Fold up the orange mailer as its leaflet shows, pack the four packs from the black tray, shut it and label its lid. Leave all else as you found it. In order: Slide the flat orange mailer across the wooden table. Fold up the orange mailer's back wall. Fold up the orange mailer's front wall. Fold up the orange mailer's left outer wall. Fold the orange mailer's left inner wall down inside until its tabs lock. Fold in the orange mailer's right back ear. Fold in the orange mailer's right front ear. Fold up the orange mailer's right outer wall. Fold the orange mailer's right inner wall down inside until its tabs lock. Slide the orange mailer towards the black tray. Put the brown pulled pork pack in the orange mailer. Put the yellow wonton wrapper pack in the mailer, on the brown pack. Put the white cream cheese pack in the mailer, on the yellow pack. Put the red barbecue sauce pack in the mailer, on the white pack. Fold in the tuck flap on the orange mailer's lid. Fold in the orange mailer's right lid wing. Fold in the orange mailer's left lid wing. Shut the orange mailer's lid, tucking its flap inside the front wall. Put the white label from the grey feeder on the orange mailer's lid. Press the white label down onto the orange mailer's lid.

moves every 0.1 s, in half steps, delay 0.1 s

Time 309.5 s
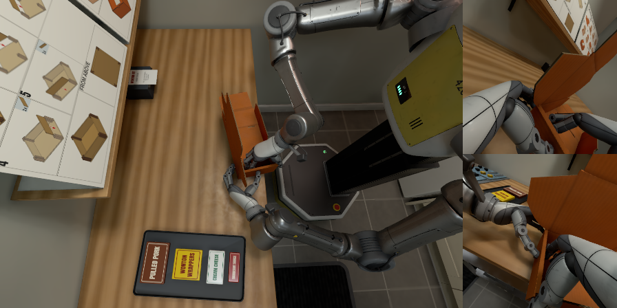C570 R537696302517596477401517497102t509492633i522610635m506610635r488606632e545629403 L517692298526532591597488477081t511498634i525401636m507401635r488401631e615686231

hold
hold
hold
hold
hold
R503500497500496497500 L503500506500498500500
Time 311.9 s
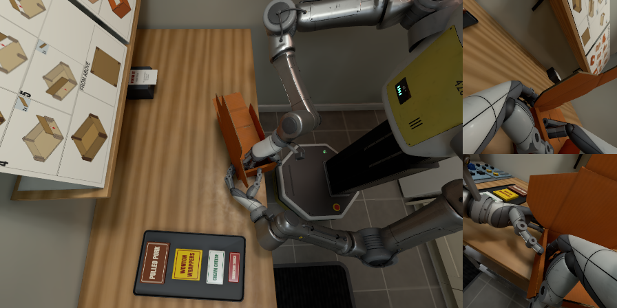C570 R536697303521595478402520492101t509493634i522611635m506610635r488606632e545628404 L518688298516512598596474488081t511498634i525400636m507401635r488400631e622689233

R504502493 L510510513494494511500
L510518513496496513500
R504502493 L508522514496498510500
hold
hold
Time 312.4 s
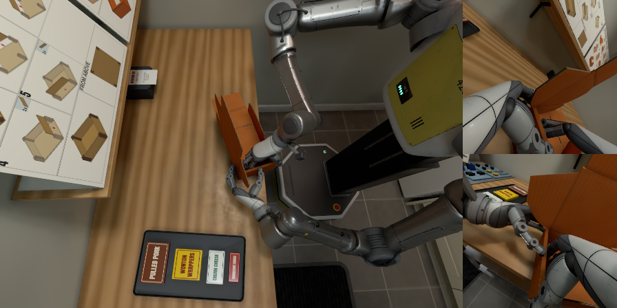C570 R537697303521595478402519492102t509492633i520612635m506610635r488606632e545628404 L518687298514516598597478489080t511497634i525400636m507401635r488400631e623689233

L508524514497496508500
hold
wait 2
R504504496500494494500 Lt501497500
R504506499502492490500
R507508502502490487500
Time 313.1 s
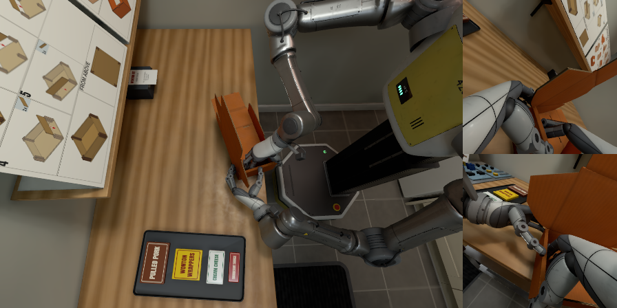C570 R537697303522595478403521491103t509492633i520612635m506610635r488605632e545628404 L518688298514515598597477490080t511497634i525400636m507401635r488400631e623689233

R508510503503488486500
R510508502503488483500
R510508502503490486500 Lt500497501
R510506502502490487500
R508506503502490487500
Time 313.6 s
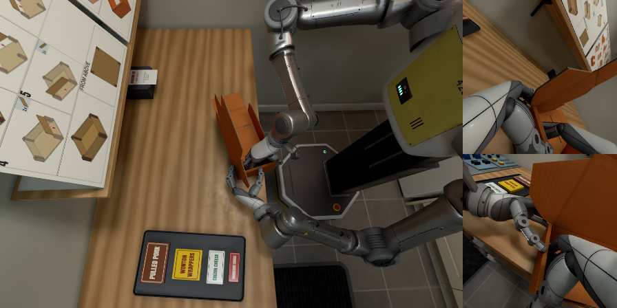C570 R538699304533593483406531487102t509494634i520613634m506610635r488605632e544625404 L518688298514515598597477490081t511498633i525400636m507401635r488400631e623689233

R507504502500492489500e496486499
R508504500500492492500
R508506500 Lt500497501
hold
hold
